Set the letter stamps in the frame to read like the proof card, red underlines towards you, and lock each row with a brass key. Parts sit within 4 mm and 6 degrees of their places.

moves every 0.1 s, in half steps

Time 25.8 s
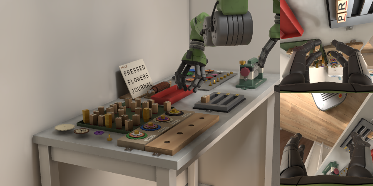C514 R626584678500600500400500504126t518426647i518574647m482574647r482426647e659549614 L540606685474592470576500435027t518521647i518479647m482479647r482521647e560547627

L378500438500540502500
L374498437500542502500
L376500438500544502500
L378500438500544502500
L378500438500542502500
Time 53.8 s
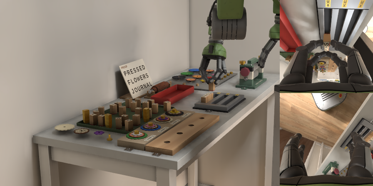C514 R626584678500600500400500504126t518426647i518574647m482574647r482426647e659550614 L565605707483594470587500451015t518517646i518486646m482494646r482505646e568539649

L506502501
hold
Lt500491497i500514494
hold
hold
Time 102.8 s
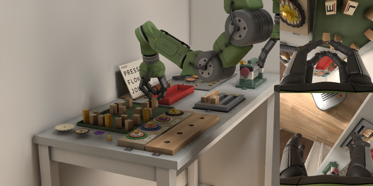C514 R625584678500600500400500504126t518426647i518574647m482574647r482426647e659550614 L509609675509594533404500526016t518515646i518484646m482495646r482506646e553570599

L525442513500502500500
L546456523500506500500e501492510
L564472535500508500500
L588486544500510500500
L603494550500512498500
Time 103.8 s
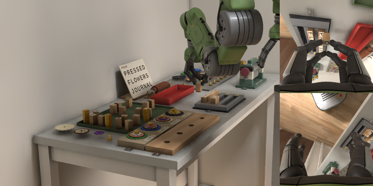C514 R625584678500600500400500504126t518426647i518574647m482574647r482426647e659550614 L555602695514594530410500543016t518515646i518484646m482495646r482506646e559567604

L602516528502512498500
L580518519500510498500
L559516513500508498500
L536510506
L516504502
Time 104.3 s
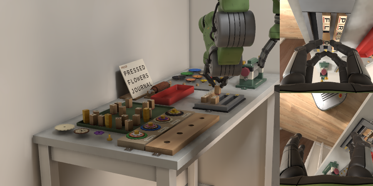C514 R626584678500600500400500504126t518426647i518574647m482574647r482426647e659550614 L572605699516594529413500549016t518515646i518484646m482495646r482506646e562568607

hold
L500500498
hold
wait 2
L500506498500502500500
L500516498
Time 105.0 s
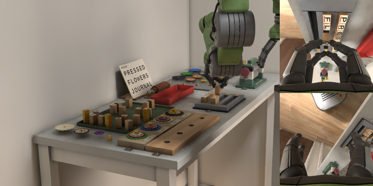C514 R626584678500600500400500504126t518426647i518574647m482574647r482426647e659550614 L572606700517594529413500549016t518515646i518484646m482495646r482506646e562568607

L500524498
L500526498
L500526498
L498524498
L498520496
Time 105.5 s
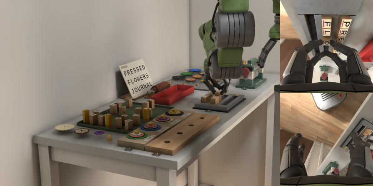C514 R626584678500600500400500504126t518426647i518574647m482574647r482426647e659550614 L572613700517594529413501550016t518515646i518484646m482495646r482506646e562570606

L499514494502500500500
L499508494
L499502494
L498500496
hold
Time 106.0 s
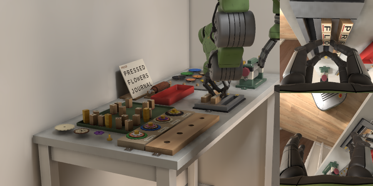C514 R626584678500600500400500504126t518426647i518574647m482574647r482426647e659550614 L572615699517594529413500550016t518515646i518484646m482495646r482506646e562571605

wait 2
L502500498t500496499i500507498m500507497r500493497
L502502498t500501500i500501500m500501500r500499500
Li500499500m500499500r500501500
L500500498t500501500i500498500m500499500r500501500
L500492498t500502500i500497500m500498500r500502500
L500486498t500503500i500497500m500497500r500503500
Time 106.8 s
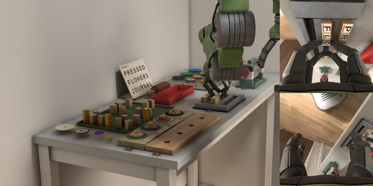C514 R626584678500600500400500504126t518426647i518574647m482574647r482426647e659550614 L572615699517594529413500550020t518517647i518481646m482492647r482508647e562571605

L500484498t500506500i500494500m500489500r500511500
L498482498500498500500t500504500i500496500m500488500r500512500
L492470497500492500500t500501500i500499500
L485460494500480500500i500502500m500495500
L473468489500462500500
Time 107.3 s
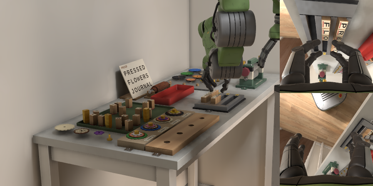C514 R626584678500600500400500504126t518426647i518574647m482574647r482426647e659550614 L570609698515594531410500544028t518521647i518477647m482480647r482520647e562569605

L459482485500442500500
L446492480500426500500
L436498475500414500500e500504478
L433498472500408500500
L431500470500406500500
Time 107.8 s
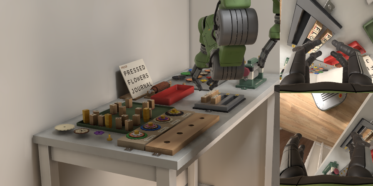C514 R626584678500600500400500504126t518426647i518574647m482574647r482426647e658550614 L555607693493594533403501478027t518521647i518479646m482479647r482521647e562569599

L429500466498406500500
L430500464498406500500
L430498462500406502500
L430498460500408502500
L432500456500408502500
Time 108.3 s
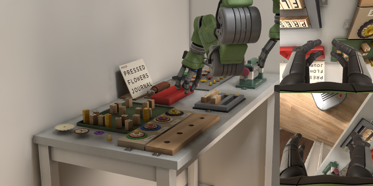C514 R626584678500600500400500504126t518426647i518574647m482574647r482426647e658550614 L536607684471594516452500412027t518521647i518479646m482479647r482521647e561566599

L433500454500406500500
L435498452500406500500
L435498450500406500500e485480524
L437498449500408502500e481482524
L440498447500406502500
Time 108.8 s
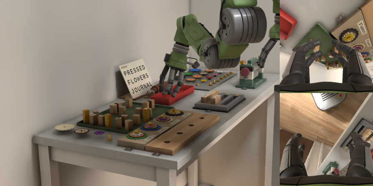C514 R625584678500600500400500504126t518426647i518574647m482574647r482426647e659550614 L518607671469594489535500406027t518521647i518479646m482479647r482521647e558561605

L442500445500406500500
L444500445500406500500
L446498446500408502500
L448496446500408502500
L450498444500406500500
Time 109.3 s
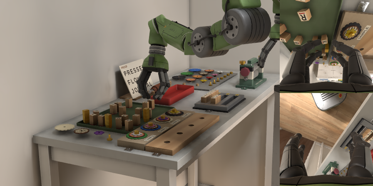C514 R625584678500600500400500504126t518426647i518574647m482574647r482426647e659550614 L503607656488594469593500464027t518521647i518479646m482479647r482521647e550551609

L452498444500406500500
L454498446500408500500e459472503
L455498449500408502500e458476497
Re500500500 L457498449498406502500e458482493
L461500449500408502500
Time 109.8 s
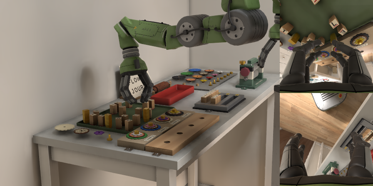C514 R625584678500600500400500504126t518426647i518574647m482574647r482426647e659550614 L492607643516594470588500547027t518521647i518479646m482479647r482521647e539544610

L461500451500408500500
L461500453500408500500e466494478
L463506456500412502500e473504475
L467510458500418502500e481506474
L474510467500432502500
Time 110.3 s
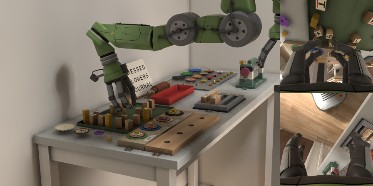C514 R625584678500600500400500504126t518426647i518574647m482574647r482426647e659550614 L482608632533594491526500596027t518521647i518479646m482479647r482521647e530542604

L483510476500450500500
L491506487500470500500
L497502494500486502500
L500500496
hold
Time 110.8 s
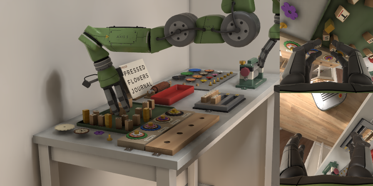C514 R625584678500600500400500504126t518426647i518574647m482574647r482426647e658550614 L479610629534594500500500600027t518521647i518479646m482479647r482521647e529542601

L502498498500500500500
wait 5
L504498500
hold
hold
L502498498
hold
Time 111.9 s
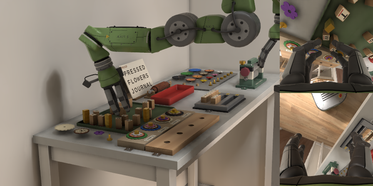C514 R625584678500600500400500504126t518426647i518574647m482574647r482426647e658550614 L479610629534594500500500600027t518521647i518479646m482479647r482521647e529542601

L502504498
L502516496500498500500
L502524496
L502524498
L502518498t500495500i500505500m500506500r500494500
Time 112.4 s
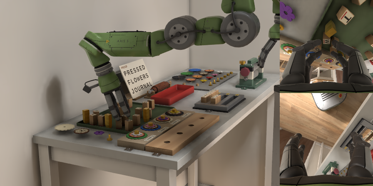C514 R625584678500600500400500504126t518426647i518574647m482574647r482426647e659550614 L479615628534594500499500600026t518521647i518479646m482480647r482520647e529544601

L502510498
L502504498t500495500i500505500m500506500r500494500
Lt500495500i500505500m500506500r500494500
Lt500500499i500500499m500506500r500494500
Li500500499m500506500r500494500
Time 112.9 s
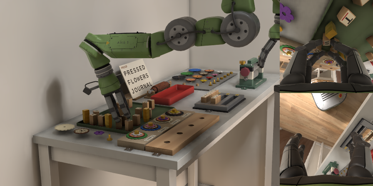C514 R625584678500600500400500504126t518426647i518574647m482574647r482426647e659550614 L479616628534594500499500600018t518516647i518483647m482488647r482512647e529545601

Lm500506500r500494500
Lm500504499r500496499
Lt500496499i500505498m500505497r500495497
Lt500493498i500510497m500509495r500491495
Lt500491497i500513496m500512494r500488494
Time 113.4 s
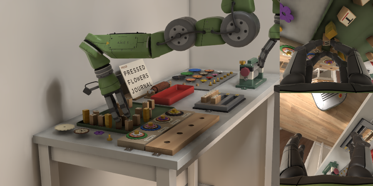C514 R625584678500600500400500504126t518426647i518574647m482574647r482426647e658550614 L479616628534594500499500600016t518516646i518484646m482494646r482506646e529545601

L502496498500500502500r500489495
L502490498500500504500
L504476500499500512500
L506456501500500522500e548500487
L508444501501502530500e560508485
